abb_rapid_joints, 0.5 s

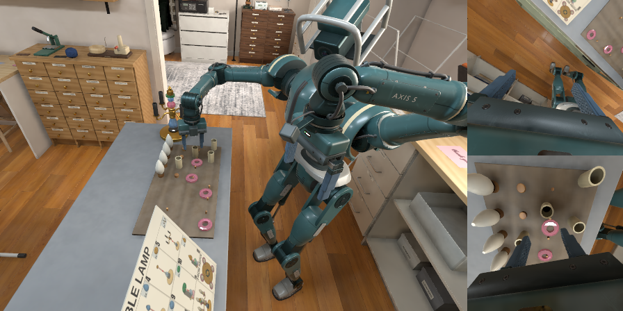R joints 74 50 -79 104 -100 91 151, 452 -228 98, 0 0 -100, -99 14 0, 60. L joints -8 129 29 100 131 -97 26, 370 348 402, 0 0 -100, 0 -100 0, 110. Torso joints 444. Base. Camera 688 653 763, -34 -71 -62, -92 40 5
T_ROB_R: MoveAbsJ [74.1,50.5,-79.2,104.3,-100.0,91.0,151.0], vmax, fine, tool0;
T_ROB_R: g_MoveTo 59.7;
T_ROB_L: MoveAbsJ [-8.4,129.2,28.6,99.8,131.5,-97.5,25.8], vmax, fine, tool0;
T_ROB_L: g_MoveTo 110.0;
Set_torso [443.6];
Set_base [0.0,0.0,0.0];

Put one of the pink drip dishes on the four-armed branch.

T_ROB_R: MoveAbsJ [72.6,48.6,-80.2,105.7,-102.0,89.9,153.0], vmax, fine, tool0;
Set_base [0.0,0.1,0.0];
